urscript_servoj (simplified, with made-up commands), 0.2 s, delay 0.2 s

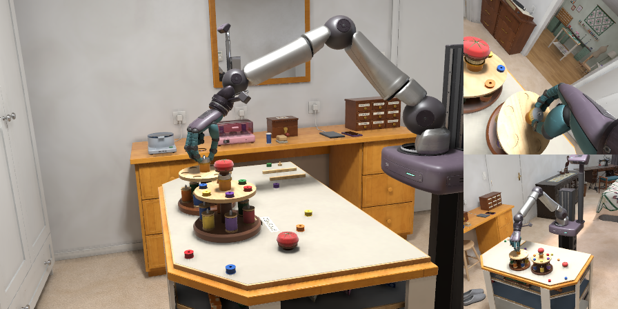R joints 33 44 33 74 -5 32 -29, 707 -73 160, 4 2 -100, 96 29 4, 23, tips 15 26 124, 24 64 125, 6 64 125, -10 40 61, -21 39 55. Torso joints 663. Base. Camera 852 1077 432, -19 -96 -23, -98 20 -5
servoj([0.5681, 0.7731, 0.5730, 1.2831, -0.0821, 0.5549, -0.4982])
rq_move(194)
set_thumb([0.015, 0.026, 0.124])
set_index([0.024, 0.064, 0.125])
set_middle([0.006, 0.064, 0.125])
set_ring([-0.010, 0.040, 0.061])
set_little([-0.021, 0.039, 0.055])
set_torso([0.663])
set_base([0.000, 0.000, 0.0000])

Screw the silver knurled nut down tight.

servoj([0.4805, 0.7266, 0.4518, 1.3198, -0.0965, 0.4970, -0.3210])
rq_move(237)
set_thumb([0.017, 0.043, 0.120])
set_index([0.023, 0.054, 0.123])
set_middle([0.006, 0.056, 0.122])
set_ring([-0.010, 0.041, 0.058])
set_little([-0.021, 0.041, 0.052])
set_base([0.000, 0.000, 0.0001])
